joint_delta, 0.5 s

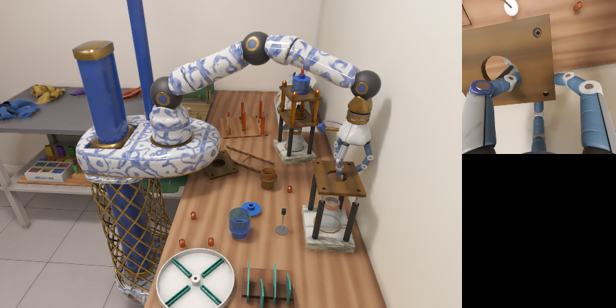R joints 1 57 -36 56 29 75 -80, 640 -177 220, -2 -3 -100, 64 77 -3, 54, tips 0 -39 146, 30 17 146, -28 16 146. Torso joints 587. Base. Camera 368 -997 762, -8 84 -53, 100 9 -1

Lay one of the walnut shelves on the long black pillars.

R499508505515501478497485t500524492i478483489m522483489 B500500500
